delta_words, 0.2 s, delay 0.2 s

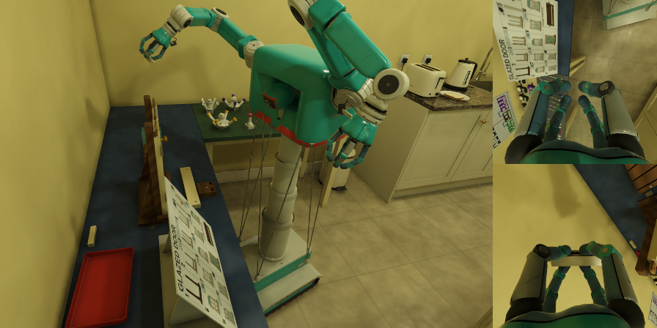R -402 317 1288, -69 70 -20, 30 3 -95, 21, tips 0 -17 122, 18 0 122, 0 18 122, -19 0 122. L 263 385 628, -33 94 -4, 37 17 91, 19, tips 0 16 123, 17 0 123, 0 -16 123, -17 0 123. Base. Camera 1585, 4 55 84, 100 -7 0

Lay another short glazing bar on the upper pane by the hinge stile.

R right 6 down 16 near 73 tipnear 9 ccw 2 tipleft 6 close 15t500515492i479500488m500477486r521500488 L left 3 down 1 near 1 tipaway 0 close 1t500500500i501500500m500499501r500500500 B497500497
